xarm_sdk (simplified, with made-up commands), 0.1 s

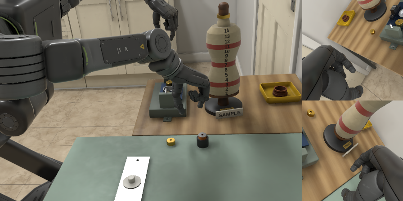R 537 -171 80, 0 0 -100, 85 52 0, 24, tips 15 19 124, 15 74 126, 6 43 74, -10 40 66, -21 39 60. L 446 244 139, 0 0 -100, -86 51 0, 17, tips 15 -24 125, 15 -69 125, 6 -43 74, -10 -40 66, -21 -39 60. Base. Camera 559 -919 518, -15 86 -48, 99 11 -10
right.set_servo_cartesian([536.9, -171.4, 80.2, -179.8, 0.1, 121.6])
right.set_gripper_position(217)
right.move_thumb(14.7, 19.4, 124.0)
right.move_index(15.3, 74.5, 125.5)
right.move_middle(6.0, 43.4, 73.9)
right.move_ring(-10.2, 39.7, 66.2)
right.move_little(-21.4, 39.0, 59.7)
left.set_servo_cartesian([446.3, 243.9, 139.1, 179.7, 0.1, -120.3])
left.set_gripper_position(151)
left.move_thumb(15.1, -24.2, 124.7)
left.move_index(15.5, -69.1, 125.4)
left.move_middle(5.9, -43.4, 73.8)
left.move_ring(-9.5, -40.5, 66.4)
left.move_little(-21.0, -38.8, 60.0)
base.move(0.0, 0.0, 0.0)

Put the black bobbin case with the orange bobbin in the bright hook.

right.set_servo_cartesian([555.7, -215.3, 62.5, -180.2, 0.1, 131.3])
right.set_gripper_position(213)
right.move_thumb(14.8, 19.4, 124.0)
right.move_index(15.2, 74.2, 125.5)
right.move_middle(6.1, 43.3, 73.7)
right.move_ring(-10.2, 39.7, 66.1)
right.move_little(-21.0, 38.9, 59.8)
left.set_servo_cartesian([446.5, 243.8, 138.9, 179.7, 0.1, -120.3])
left.set_gripper_position(146)
left.move_thumb(15.8, -24.3, 124.7)
left.move_index(15.3, -68.7, 125.3)
left.move_middle(6.2, -43.2, 73.6)
left.move_ring(-9.6, -40.1, 65.8)
left.move_little(-21.3, -39.2, 59.4)
